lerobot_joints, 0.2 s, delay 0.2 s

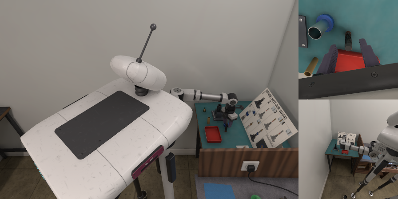R joints -30 86 98 83 93 81 -29, 808 -116 85, 0 0 -100, -42 -91 0, 44. Torso joints 676. Base. Camera -225 -500 1154, 51 60 -62, 70 -71 -11
{"j1.pos": -30.2, "j2.pos": 85.7, "j3.pos": 97.9, "j4.pos": 83.2, "j5.pos": 93.4, "j6.pos": 81.5, "j7.pos": -28.9, "grip.pos": 40, "t1.pos": 675.8, "forward.pos": 0.0, "left.pos": 0.0, "turn_left.pos": 0.0}

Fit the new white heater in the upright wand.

{"j1.pos": -27.9, "j2.pos": 89.2, "j3.pos": 95.6, "j4.pos": 85.7, "j5.pos": 90.4, "j6.pos": 85.2, "j7.pos": -19.0, "grip.pos": 40, "t1.pos": 675.7, "forward.pos": -0.1, "left.pos": 0.1, "turn_left.pos": 0.0}
